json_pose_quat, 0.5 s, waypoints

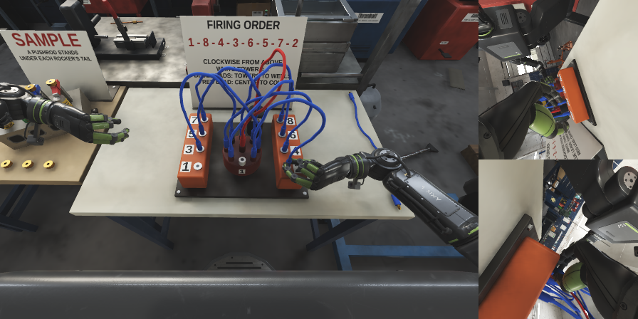R 372 -138 962, 57 81 -13, -82 57 1, 7, tips 11 39 122, 21 62 126, 4 62 127, -10 43 56, -22 42 51. L 470 342 1001, 55 -67 -49, 77 64 0, 40, tips 15 -19 125, 24 -74 125, 6 -74 126, -10 -40 66, -22 -40 59. Base. Head 0 57. Camera 87 4 1427, 54 0 -84, 0 -100 0
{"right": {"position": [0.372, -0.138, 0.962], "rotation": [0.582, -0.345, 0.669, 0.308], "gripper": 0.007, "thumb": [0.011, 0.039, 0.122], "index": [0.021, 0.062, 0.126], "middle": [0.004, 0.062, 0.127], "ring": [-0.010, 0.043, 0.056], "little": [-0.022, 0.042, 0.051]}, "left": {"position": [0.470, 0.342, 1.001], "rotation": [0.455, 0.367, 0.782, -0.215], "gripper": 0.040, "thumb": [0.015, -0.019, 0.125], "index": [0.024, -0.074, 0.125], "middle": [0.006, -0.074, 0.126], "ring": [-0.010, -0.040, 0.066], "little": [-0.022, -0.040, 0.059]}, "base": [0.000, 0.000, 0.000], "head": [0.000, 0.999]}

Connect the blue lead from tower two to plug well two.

{"right": {"position": [0.370, -0.136, 0.969], "rotation": [0.580, -0.347, 0.673, 0.300], "gripper": 0.000, "thumb": [0.021, 0.078, 0.097], "index": [0.020, 0.035, 0.114], "middle": [0.005, 0.034, 0.111], "little": [-0.021, 0.042, 0.051]}, "left": {"position": [0.473, 0.340, 1.000], "rotation": [0.453, 0.368, 0.783, -0.215], "index": [0.024, -0.075, 0.125], "ring": [-0.011, -0.040, 0.066]}, "base": [0.000, 0.000, -0.001]}
